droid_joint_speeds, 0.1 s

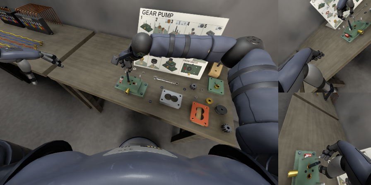R joints 90 18 -90 104 59 -66 53, 508 76 1016, 3 -1 -100, 77 64 2, 20, tips 15 29 124, 23 64 125, 6 64 125, -10 41 66, -21 39 60. L joints 78 102 -64 121 106 -64 -10, 400 399 1093, 0 0 -100, -87 50 0, 96, tips 15 12 123, 21 -106 124, 4 -106 125, -13 -107 122, -28 -104 102. Torso joints 709. Base. Head 1 58. Camera 119 2 1406, 52 1 -85, 2 -100 0

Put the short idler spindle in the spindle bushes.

[0.13, 0.31, -0.02, 0.25, 0.05, -0.07, 0.16, 0.79, 0.000, 0.000, 0.000, 0.000, 0.000, 0.000, 0.000, 0.000, 0.000, 0.000, 0.000, 0.000, 0.000, 0.000, 0.000, 0.05, -0.01, 0.00, 0.02, -0.01, -0.05, 0.04, 0.00, 0.000, 0.000, 0.000, 0.000, 0.000, 0.000, 0.000, 0.000, 0.000, 0.000, 0.000, 0.000, 0.000, 0.000, 0.000, -0.009, 0.000, 0.000, 0.00, 0.00, 0.00]
